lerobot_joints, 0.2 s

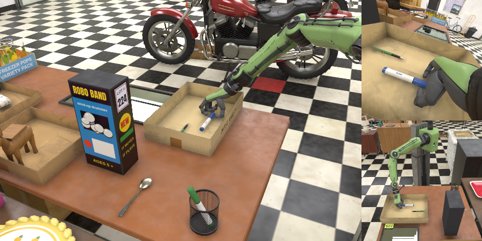R joints -50 79 67 7 127, 303 -662 6, 22 23 -95, 68 -74 -2, 21, tips 17 22 106, 17 72 108, 7 43 74, -10 41 66. Torso joints 678. Camera 790 409 737, -26 -80 -54, -95 32 -2
{"j1.pos": -50.1, "j2.pos": 79.1, "j3.pos": 67.1, "j4.pos": 7.5, "j5.pos": 127.3, "grip.pos": 21, "thumb_x.pos": 17.0, "thumb_y.pos": 22.0, "thumb_z.pos": 106.4, "index_x.pos": 17.1, "index_y.pos": 71.7, "index_z.pos": 107.8, "middle_x.pos": 6.6, "middle_y.pos": 43.3, "middle_z.pos": 74.0, "ring_x.pos": -10.2, "ring_y.pos": 40.5, "ring_z.pos": 65.6, "t1.pos": 678.0}

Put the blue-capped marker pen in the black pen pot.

{"j1.pos": -48.7, "j2.pos": 77.5, "j3.pos": 67.5, "j4.pos": 5.9, "j5.pos": 125.3, "grip.pos": 21, "thumb_x.pos": 17.0, "thumb_y.pos": 21.8, "thumb_z.pos": 106.4, "index_x.pos": 17.1, "index_y.pos": 71.8, "index_z.pos": 107.7, "middle_x.pos": 6.6, "middle_y.pos": 43.3, "middle_z.pos": 74.2, "ring_x.pos": -10.1, "ring_y.pos": 40.5, "ring_z.pos": 65.7, "t1.pos": 678.2}
